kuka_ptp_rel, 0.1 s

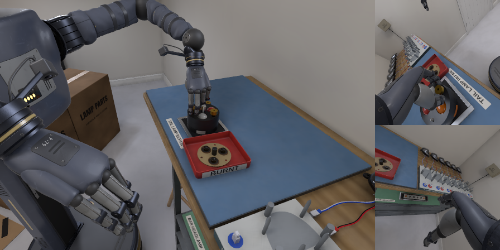R joints 69 70 -44 136 70 -95 58, 430 -261 208, 0 0 -100, 100 0 0, 96, tips 15 -12 123, 21 106 124, 4 106 125, -13 107 122, -28 104 102. L joints 109 58 -116 105 120 -47 -40, 503 199 105, 0 0 -100, -30 95 0, 27, tips 15 -26 125, 24 -68 125, 7 -68 126, -10 -41 64, -22 -40 58. Torso joints 692. Base. Camera 595 -430 497, -14 79 -59, 98 18 1

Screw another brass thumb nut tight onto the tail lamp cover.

R: PTP_REL {A1 0.12, A2 -0.09, A3 0.01, A4 0.03, A5 0.05, A6 -0.15, A7 0.06}
L: PTP_REL {A1 3.22, A2 0.14, A3 -3.57, A4 3.02, A5 -7.42, A6 3.19, A7 12.95}
L: GRIP(27.3)
